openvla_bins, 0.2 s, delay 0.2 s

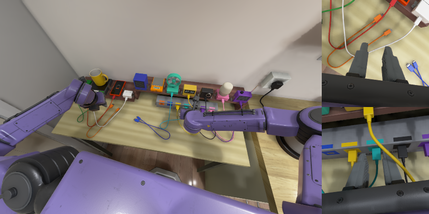R 150 14 710, 6 -23 97, 100 7 -5, 28. L -308 -11 628, -10 20 98, 97 -21 14, 28. Base. Head 16 57. Camera 679, 0 -54 -84

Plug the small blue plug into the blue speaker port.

139 135 98 107 129 135 76 154 133 137 136 109 109 77 128 128 128 128 128
